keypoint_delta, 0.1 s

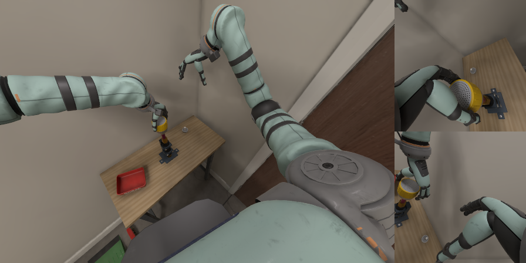R -12 271 470, 0 100 0, -91 0 42, 81, tips 13 -10 103, 18 89 104, 3 90 105. L -141 402 362, -5 98 -18, -29 -19 -94, 67, tips 12 0 104, 17 -79 105, 3 -79 105. Base. Camera 1444, 2 78 62, 100 -2 0

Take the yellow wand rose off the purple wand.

R500500500500500500500500500t500500500 L503499491461509542525497496t500500500i500500500 B500500500
